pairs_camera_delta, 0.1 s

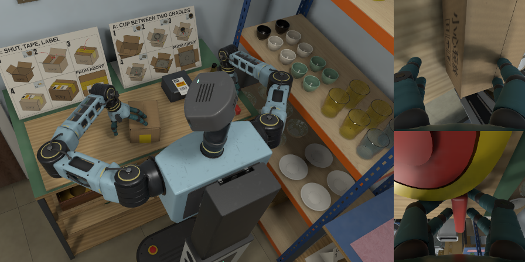R 148 -160 1675, 5 80 59, 88 -32 36, 22, tips 19 -19 131, 19 19 131, -19 20 131, -19 -19 131. L -274 -26 1457, 28 50 82, 94 -31 -13, 112, tips 18 66 130, 19 -66 131, -19 -66 131, -19 66 131. Base. Camera 1278, 12 -58 -80

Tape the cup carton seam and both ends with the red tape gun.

R: position x=+0 y=+0 z=+0 rotation rx=-0.1 ry=+0.0 rz=+0.0 grip=-7 thumb thumb_x=+0 thumb_y=+2 thumb_z=+0 index index_x=+0 index_y=-2 index_z=+0 middle middle_x=+0 middle_y=-6 middle_z=+0 ring ring_x=+0 ring_y=+2 ring_z=+0 | L: position x=-2 y=+3 z=+4 rotation rx=-0.4 ry=-1.2 rz=+0.6 grip=-11 thumb thumb_x=+0 thumb_y=-5 thumb_z=+3 index index_x=+0 index_y=+0 index_z=+0 middle middle_x=+0 middle_y=-1 middle_z=+0 ring ring_x=+0 ring_y=-10 ring_z=+4 | base forward=+0 left=+0 turn_left=+0.0
